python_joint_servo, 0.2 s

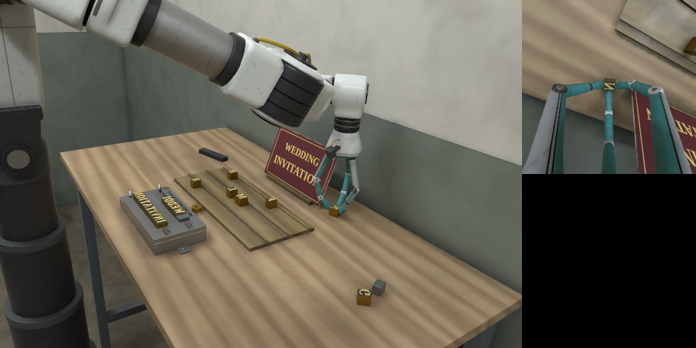R joints 61 17 -77 62 64 -80 -41, 674 -108 24, 0 0 -100, 9 100 0, 17, tips 0 -18 199, 14 12 199, -8 4 197. Torso joints 534. Base. Camera -24 -812 529, 51 76 -40, 84 -54 3
arm.servo_j([1.071, 0.290, -1.349, 1.081, 1.114, -1.405, -0.710])
arm.gripper.move(0.017)
arm.move_thumb(0.000, -0.018, 0.199)
arm.move_index(0.014, 0.012, 0.199)
arm.move_middle(-0.008, 0.004, 0.197)
torso.move(0.534)
base.move(0.000, 0.000, 0.000)

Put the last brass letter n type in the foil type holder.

arm.servo_j([1.106, 0.344, -1.317, 1.199, 1.132, -1.487, -0.668])
arm.gripper.move(0.001)
arm.move_thumb(0.000, -0.008, 0.197)
arm.move_index(0.006, 0.000, 0.196)
arm.move_middle(-0.007, 0.004, 0.196)
